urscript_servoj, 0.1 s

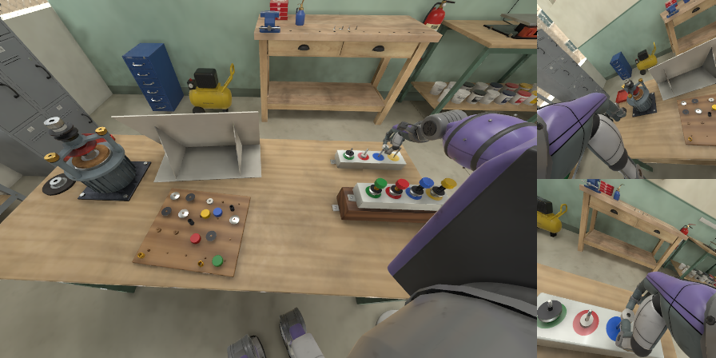R joints 12 73 0 70 68 -36 31, 428 -645 86, 11 12 -99, 75 -66 0, 8, tips 17 30 107, 18 62 108, 6 45 64, -10 42 58. L joints 81 116 -31 128 106 -68 23, 339 382 429, 0 0 -100, -100 0 0, 96, tips 15 12 123, 21 -106 124, 4 -106 125, -12 -107 122. Torso joints 450. Base. Head -24 53. Camera 146 -30 567, 55 -25 -80, -41 -91 0
servoj([0.2180, 1.2816, -0.0040, 1.2283, 1.1880, -0.6360, 0.5439]) # right
rq_move(234) # right
set_thumb([0.017, 0.030, 0.107]) # right
set_index([0.018, 0.062, 0.108]) # right
set_middle([0.006, 0.045, 0.064]) # right
set_ring([-0.010, 0.042, 0.058]) # right
servoj([1.4056, 2.0327, -0.5338, 2.2262, 1.8420, -1.1951, 0.4051]) # left
rq_move(0) # left
set_thumb([0.015, 0.012, 0.123]) # left
set_index([0.021, -0.106, 0.124]) # left
set_middle([0.004, -0.106, 0.125]) # left
set_ring([-0.012, -0.107, 0.122]) # left
set_torso([0.450])
set_base([0.000, 0.000, 0.0000])
set_head([-0.4204, 0.9261])

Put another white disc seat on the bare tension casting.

servoj([0.2296, 1.2734, -0.0126, 1.2213, 1.1838, -0.6342, 0.5382]) # right
rq_move(255) # right
set_thumb([0.017, 0.033, 0.105]) # right
set_index([0.018, 0.058, 0.106]) # right
set_ring([-0.010, 0.041, 0.058]) # right
set_base([0.000, 0.000, -0.0001])
set_head([-0.4229, 0.9264])
